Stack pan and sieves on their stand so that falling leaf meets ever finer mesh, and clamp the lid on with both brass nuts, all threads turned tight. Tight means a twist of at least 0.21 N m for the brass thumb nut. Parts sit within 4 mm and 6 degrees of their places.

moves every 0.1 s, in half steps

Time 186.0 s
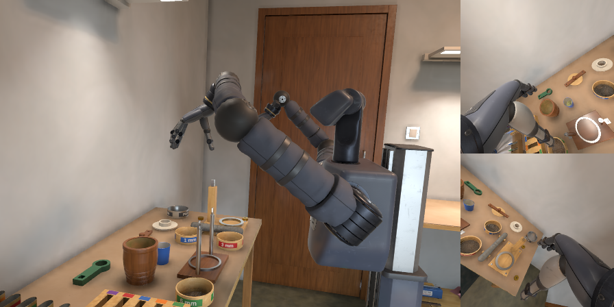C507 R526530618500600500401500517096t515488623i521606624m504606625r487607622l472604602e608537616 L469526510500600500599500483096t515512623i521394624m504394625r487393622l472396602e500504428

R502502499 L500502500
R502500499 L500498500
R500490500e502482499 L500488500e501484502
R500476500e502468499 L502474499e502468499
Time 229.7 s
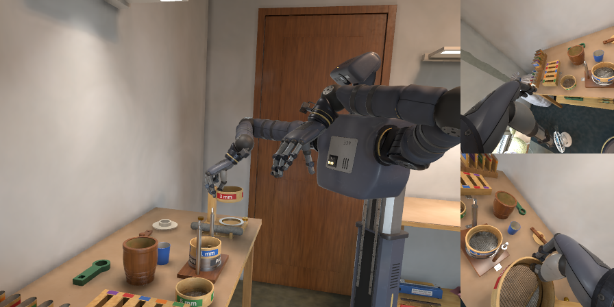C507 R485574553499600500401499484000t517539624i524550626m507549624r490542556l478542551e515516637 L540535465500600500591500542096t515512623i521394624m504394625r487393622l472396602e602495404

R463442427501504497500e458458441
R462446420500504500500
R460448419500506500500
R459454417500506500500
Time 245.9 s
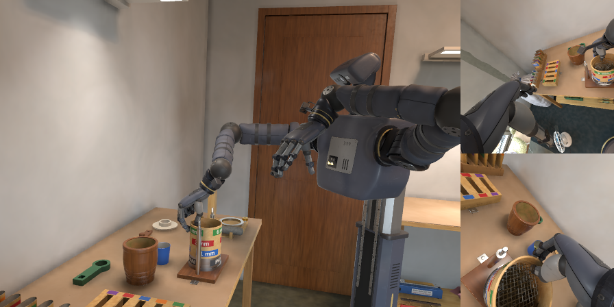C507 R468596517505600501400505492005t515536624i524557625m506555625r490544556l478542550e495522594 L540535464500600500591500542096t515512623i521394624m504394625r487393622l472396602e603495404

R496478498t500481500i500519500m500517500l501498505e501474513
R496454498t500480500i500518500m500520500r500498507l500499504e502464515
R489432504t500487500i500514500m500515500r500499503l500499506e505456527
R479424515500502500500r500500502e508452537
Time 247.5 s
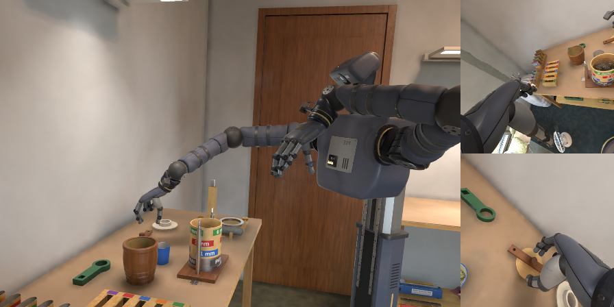C507 R424604555501600500400501506050t515514624i524579625m506580625r490540566l479539559e498527605 L540535465500600500591500542096t515512623i521394624m504394625r487393622l472396602e603494404

R442542544501506502500
R456532529
R475516513
R489506502
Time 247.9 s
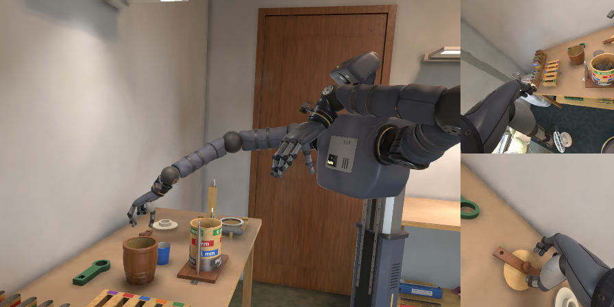C507 R415611562500600500400500509050t515514624i524579625m506580625r490540566l479539559e498532601 L540535464500600500591500542096t515512623i521394624m504394625r487393622l472396602e602494404

R495504499500502500500
R495504499
R495508499t500504500i500496500m500496500
R492524498t500505500m500495500
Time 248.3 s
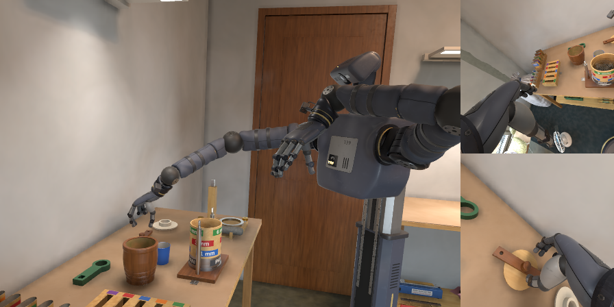C507 R415611562500600500400500510047t515516624i524577625m506578625r490540566l479539559e498532601 L540535464500600500591500542096t515512623i521394624m504394625r487393622l472396602e602494404

R492542498t500505500i500495500
R492554498t500504500i500496500m500495500
R492556498t500504500i500496500m500496500
R492546498t500504500i500496500m500495500
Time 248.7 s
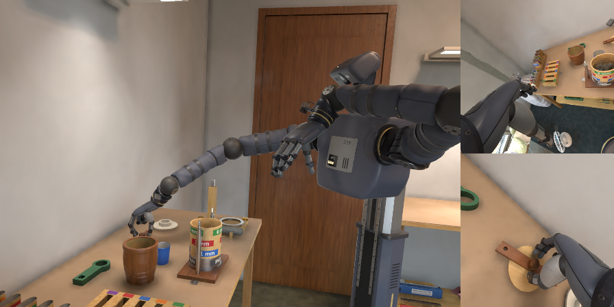C507 R415622562500600500400500510036t515521624i524572625m506572625r490540566l479539559e498538597 L540535464500600500591500542096t515512623i521394624m504394625r487393622l472396602e602494404

R492532498t500504500i500497500m500496500
R493518500t500504500i500496500m500496500
R492510498t500504500m500496500
Rt500504500i500497500m500496500
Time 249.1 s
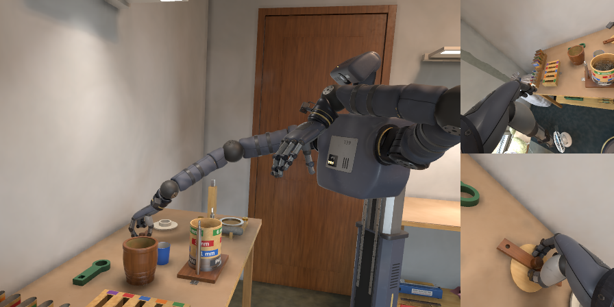C507 R415624562500600500400500510027t515525624i524568625m506567625r490540566l479539559e498541595 L540535464500600500591500542096t515512623i521394624m504394625r487393622l472396602e602494404

Rt500505500i500497500m500496500
Rt500505500i500497500m500495500
Rt500502500i500497501m500501500
Rt500500499i500496501m500501500
Rt500505499i499500500m500497499
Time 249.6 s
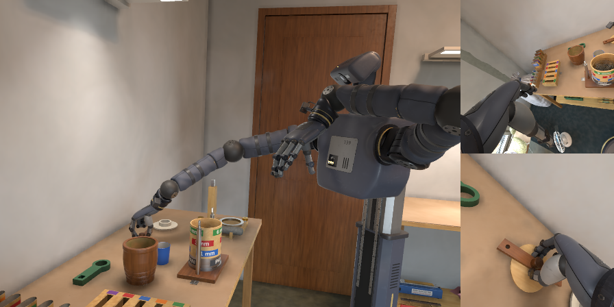C507 R415624562500600500400500510024t515526625i524565626m506566626r490540566l479539559e498541595 L540535464500600500591500542096t515512623i521394624m504394625r487393622l472396602e602494404

Rt501512497i499497498m500493498r500500498l500501499
R493508500t501518495i499494497m500491497r500500497l501500497
Rt502519495i499493498m500491497
Ri499493498r500500497l501500497
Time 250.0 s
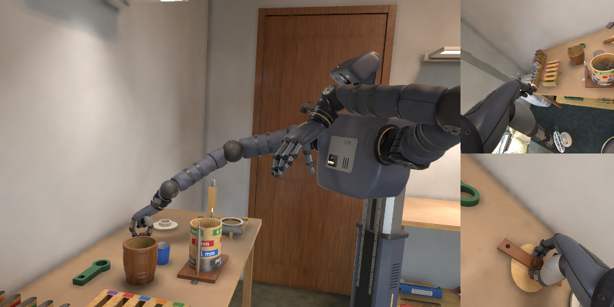C507 R415624562500600500400500510021t515528624i524565625m506565625r490540563l479539557e498541595 L540535464500600500591500542096t515512623i521394624m504394625r487393622l472396602e602494404

Rr500500497l501500497
Rt501517495
R490504499r500500497l500500498
R492500498
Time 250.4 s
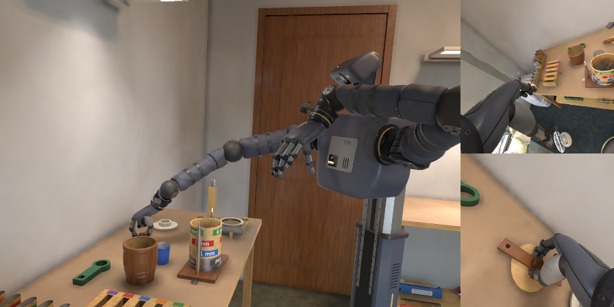C507 R415624562500600500400500510021t515529624i523565625m507565625r491540560l480539554e498541595 L540535464500600500591500542096t515512623i521394624m504394625r487393622l472396602e602494404

R492488498r500501497l500501498
R495468499e498456543
R500444496
R508424493500502500500m499490496r499501499l500501499
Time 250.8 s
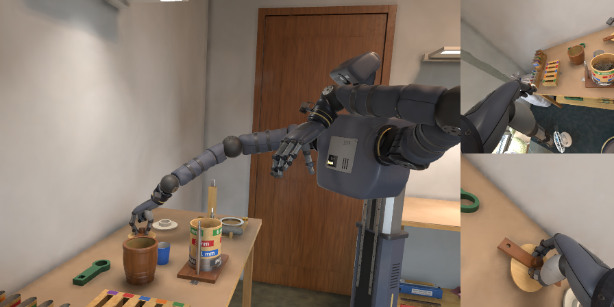C507 R415617562500600500401500510021t515529624i523565625m507565626r491541558l479540552e498535599 L540535464500600500591500542096t515512623i521394624m504394625r487393622l472396602e603494404

R517412482
R531414474e506434557
R544424464501502497500r500501499l500501499
R556438457501504497500
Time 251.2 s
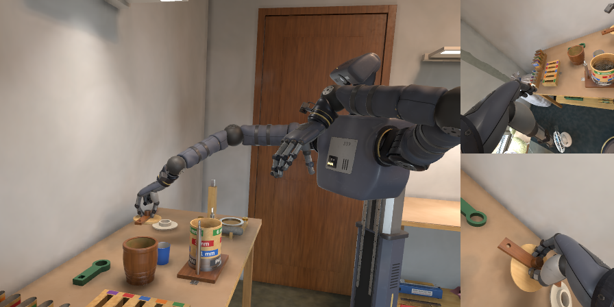C507 R421599558499600500401499511021t515529624i523565625m506565625r490541557l479541552e498524607 L540535465500600500591500542096t515512623i521394624m504394625r487393622l472396602e603495404

R564448452
R570460449500504500500
R573466447
R574468444501504497500e502468503
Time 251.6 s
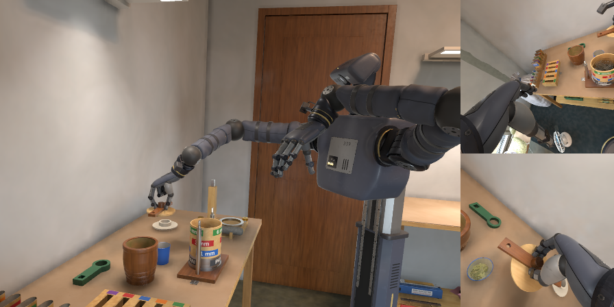C507 R439587546499600500401499514021t515529624i523565625m506565625r490542556l478542551e499518609 L540535464500600500591500542096t515512623i521394624m504394625r487393622l472396602e603495404

R574468444501504497500
R575470443501504497500
R575470443501504497500
R574470444501504497500
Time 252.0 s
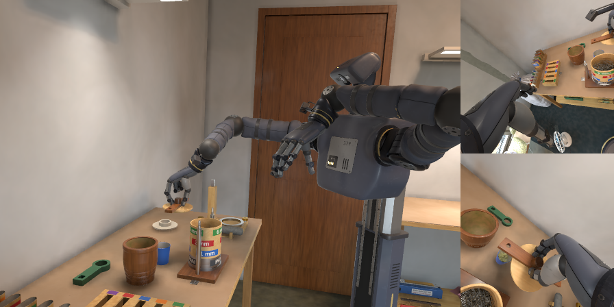C507 R454580535499600500402500517021t515529624i523565625m506565625r490542556l478542551e498514605 L540535464500600500591500542096t515512623i521394624m504394625r487393622l472396602e603495404

R575468446500504500500e495474473
R575468446500504500500e496468465
R572478445501504497500e495478456
R570496446501504497500e494490452
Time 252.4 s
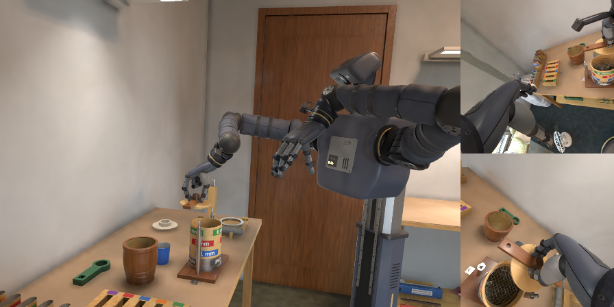C507 R473572522499600500402500521021t515529624i523565625m506565625r490542556l478542551e496510595 L540535464500600500591500542096t515512623i521394624m504394625r487393622l472396602e602495404

R552518459e496496463
R525538480
R506536494
hold
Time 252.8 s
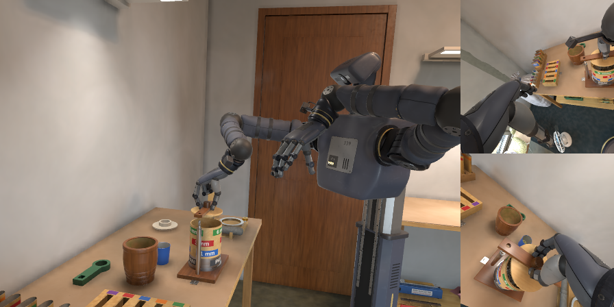C507 R481577516500600500402500522021t515529624i523565625m506565625r490542556l478542551e495512588 L540535464500600500591500542096t515512623i521394624m504394625r487393622l472396602e603495404

hold
hold
hold
hold
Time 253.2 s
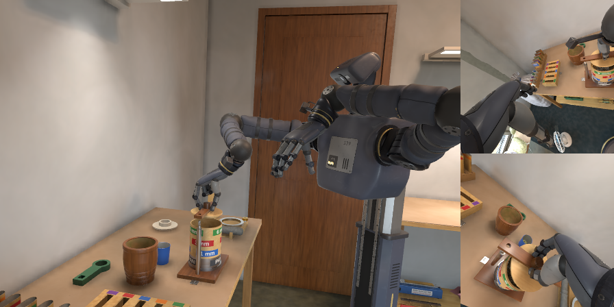C507 R481577517500600500402500522021t515529624i523565625m506565625r490542556l478542551e495512588 L540535464500600500591500542096t515512623i521394624m504394625r487393622l472396602e603495404

R496510498502498499500
R496516498503496498500t500516495r500501499
R498522497
R498524497
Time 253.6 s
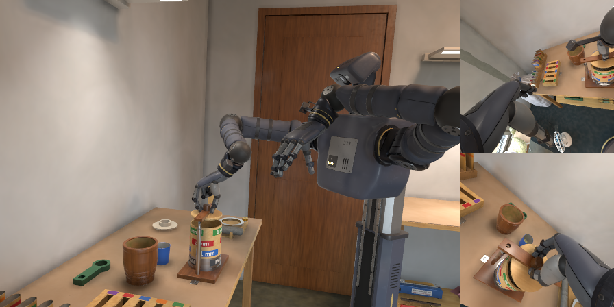C507 R480580516501600501402500520021t515529624i523565625m506565625r490543556l478542551e495514587 L540535464500600500591500542096t515512623i521394624m504394625r487393622l472396602e603495404

R497528499
R497530499
R497526499
R499518498
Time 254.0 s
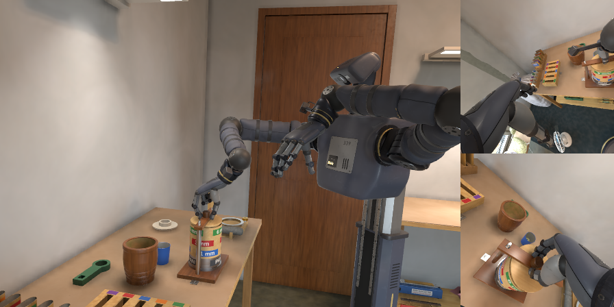C507 R480585517501600502402500520021t515529624i523565625m506564625r490543556l478542551e495517587 L540535464500600500591500542096t515512623i521394624m504394625r487393622l472396602e603495404

R498512497
hold
R497504499
R497504499
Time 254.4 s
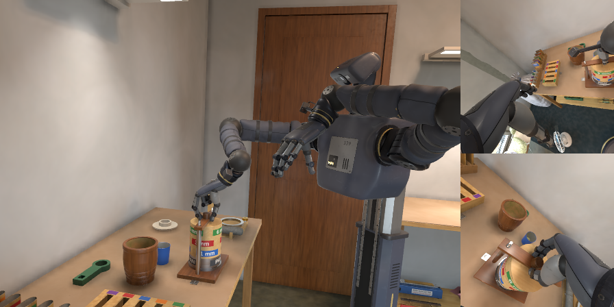C507 R480586517501600501402500520021t515528624i523565625m506564625r490543556l478542551e495517587 L540535464500600500591500542096t515512623i521394624m504394625r487393622l472396602e603495404

Rt500513497i500495499m500493498
Rt500504499i500498499m500498499
Rt500499500i500501500m500501500
R496502498t500498500i500502500m500502500
R496498498t500497500i500503500m500503500
R499478498t500496500i500504500m500504500
R499456498t500489500i500512500m500512500r500499504l500499504e503464512
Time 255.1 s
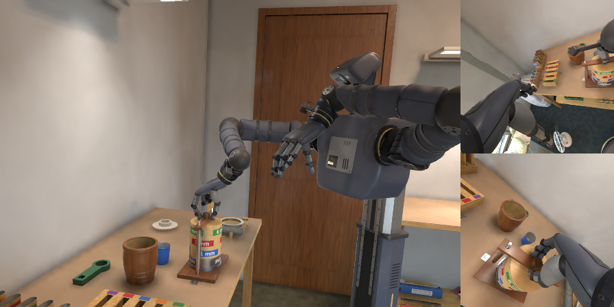C507 R480584516501600501402500520028t515525624i524568625m506568625r490543556l478542551e495516587 L540535464500600500591500542096t515512623i521394624m504394625r487393622l472396602e603495404

R498430501t500488500i500512501m500512500l500499503e505450516
R501418509502496499500t500491500r500498507l501498506e507448531
R510452540501484497500i500504500r500499503l500499503e512466570
R519498575499474498500l500500503
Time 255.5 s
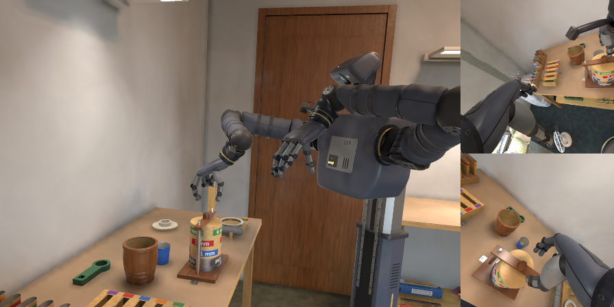C507 R482569520501600502401501515051t515514624i524580626m506580625r490541562l479539556e496508594 L540535464500600500591500542096t515512623i521394624m504394625r487393622l472396602e603494404

R522526592499468498500r500500502l500500502
R524536595500466500500
R528538593500468500500l500500502
R529538590499468498500r500500502
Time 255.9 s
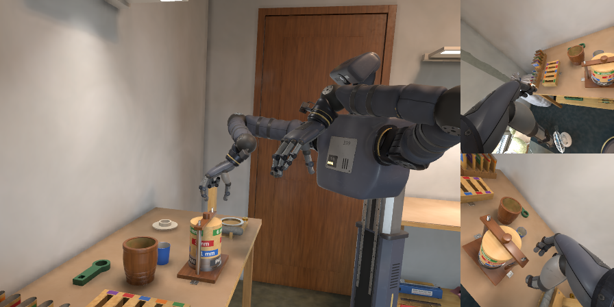C507 R488576541500600501401501490052t515513624i524580625m506580625r490541564l478540558e504512621 L540535465500600500591500542096t515512623i521394624m504394625r487393622l472396602e603495404

R529538590499466498500
R527536591499466498500r500500502l501499501
R526536594500468500500
R526538594500468500500
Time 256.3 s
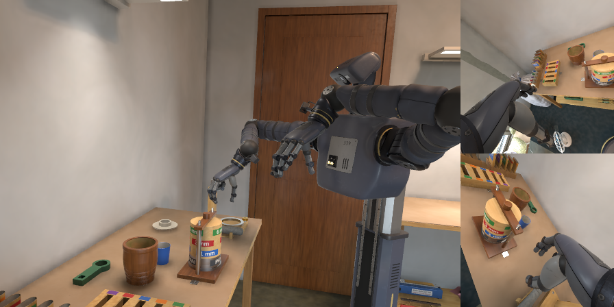C507 R495583562501600501406501465052t515513624i524580625m506580625r490541566l479539560e526519648 L540535464500600500591500542096t515512623i521394624m504394625r487393622l472396602e603495404

R527538591499466498500
R527536591500466500500e670522573
R527538591500466500500e666514554
R527538591499466498500
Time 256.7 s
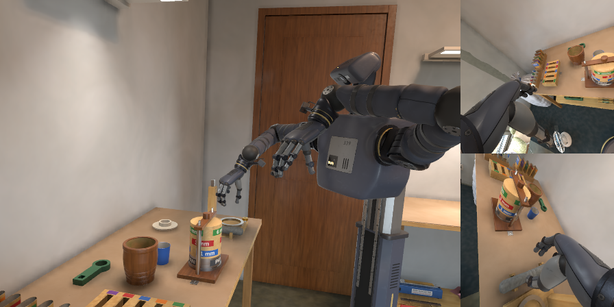C507 R502591583501600500419501442052t515513624i524580625m506580625r490541566l479539560e557523663 L540535464500600500591500542096t515512623i521394624m504394625r487393622l472396602e603495404

R527538591500468500500
R523536589500468500500e592446510 Le504492502
R522532583502470499500
R519530578503472501500
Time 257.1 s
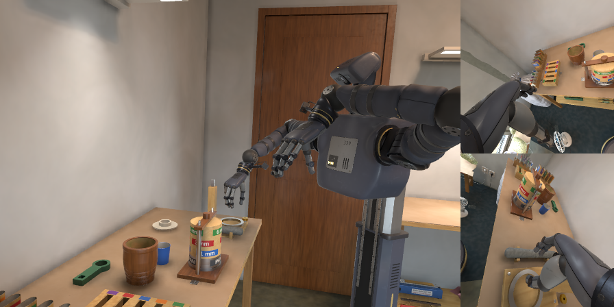C507 R508598603501600500434501425052t515513624i524580625m506580625r490541566l479539560e574515665 L540535464500600500591500542096t515512623i521394624m504394625r487393622l472396602e602495404

R520532576500470500500
R524536583500468500500e574524500
R528536588498466501500e572540496
R529536590498464501500e560538494
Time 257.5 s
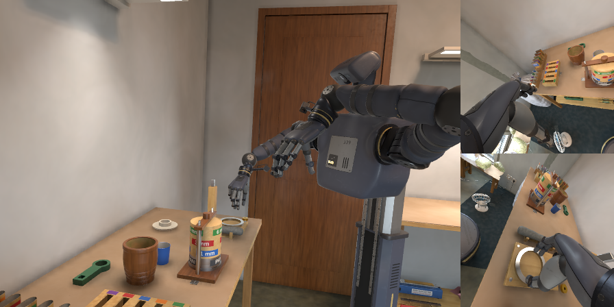C507 R514605622500600500453500411052t515513624i524580625m506580625r490541566l479539560e584518665 L540535464500600500591500542096t515512623i521394624m504394625r487393622l472396602e602495404

R526536587500466500500e545536494
R523534582500468500500e527528495
R519530570500472500500
R513522553502480499500
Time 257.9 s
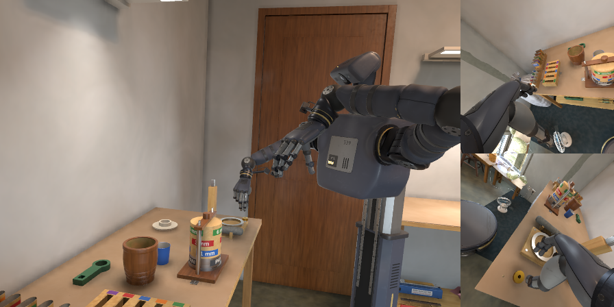C507 R520612640500600499476499403052t515513624i524580625m506580625r490541566l479539560e587525664 L540535464500600500591500542096t515512623i521394624m504394625r487393622l472396602e602495404

R507512531502488499500
R502506511
hold
hold
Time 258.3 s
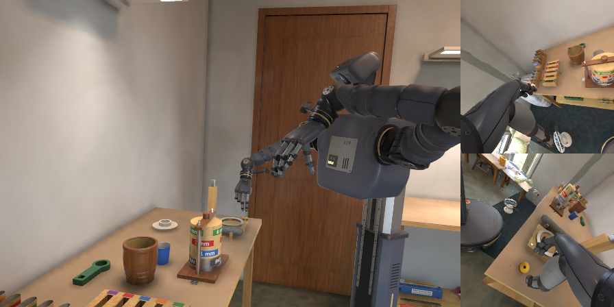C507 R521613644500600500481500402052t515513624i524580625m506580625r490541566l479539560e586526664 L540535464500600500591500542096t515512623i521394624m504394625r487393622l472396602e602495404

hold
R497524499t500505500i500495500m500495500
R497544499
R497552499t500505500i500495500m500495500
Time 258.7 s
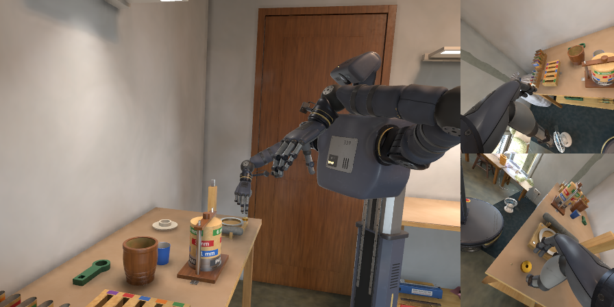C507 R521618644500600500481500402045t515516625i524577625m506576625r490541566l479539560e584527664 L540535464500600500591500542096t515512623i521394624m504394625r487393622l472396602e602495404

R499552498t500504500i500495500m500495500
R499544498t500504500i500495500m500495500
R499530498t500504500i500495500m500495500
R499516498t500504500i500495500m500495500
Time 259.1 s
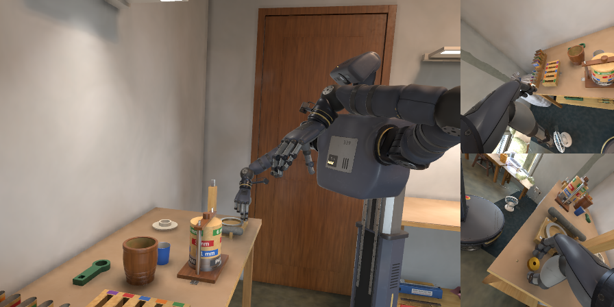C507 R521626644500600500481500402035t515521625i524571625m506571625r490541566l479539560e581531664 L540535464500600500591500542096t515512623i521394624m504394625r487393622l472396602e602495404

R499508498t500505500i500495500m500495500
Rt500505500i500495500m500495500
Rt500505500i500495500m500495500
Rt500505500i500495500m500494500
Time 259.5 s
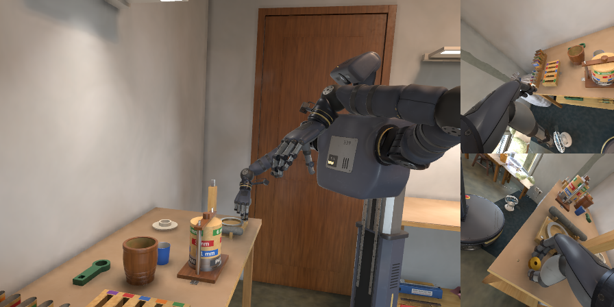C507 R521627644500600500481500402026t515525625i524566625m506566626r490541566l479539560e581532664 L540535464500600500591500542096t515512623i521394624m504394625r487393622l472396602e602495404

Rt500502500i500499500m500499500
Rt500508498i499498499m500497498r500500499l500500499
Rt501514496i499496498m500495497r500500497l500500497
R497504499t501516496i499494498m500493497l501500497
Ri499493498r500500497
